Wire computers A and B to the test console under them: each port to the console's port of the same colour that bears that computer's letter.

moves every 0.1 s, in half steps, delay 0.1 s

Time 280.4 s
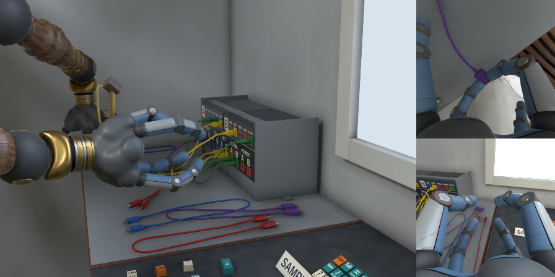C514 R495554442584509553532570437055t500463679i537500679m500537679r463500679e402503316 L413596563500600500535500406014t500517661i626500672m500483661r371500671e408494461

L502412496500506500500i493500503r504500502e517448512
L507414496500512500500e514456512
L524430496500532500500i496500501r504500502e514470514
R497502497 L540448495500552500500i498500501r504500502e514484514
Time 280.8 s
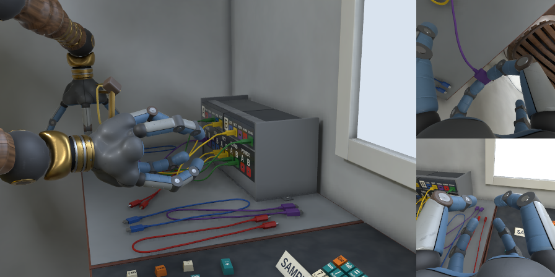C514 R495554442584509553532570437055t500463679i537500679m500537679r463500679e402503316 L415576563500600500527500404014t500517661i617500676m500483661r376500673e407483459

R489504508500496500500 L548466493501564501500e512502519
R475504524500492500500 L551478493501566501500i499500501r504500502e514504517
R458506543500486500500 L551484493500568500500
R442508561499482501500 L550486494500568500500
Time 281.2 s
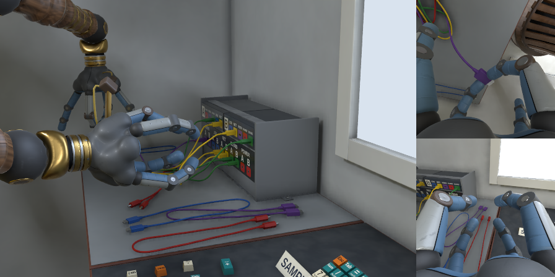C514 R492554447582510556534570438055t500463679i537500679m500537679r463500679e402503316 L425568562500600500479500402014t500517661i616500677m500483661r380500675e406480458

R430510575499478501500 L550484494500568500500m500521484r503500501
R420510585499474501500 L551484493499568499500e521498524
R417512587499472501500 L551484493499566499500
R417510590499472501500e564518544 L551484493501566499500r502500501
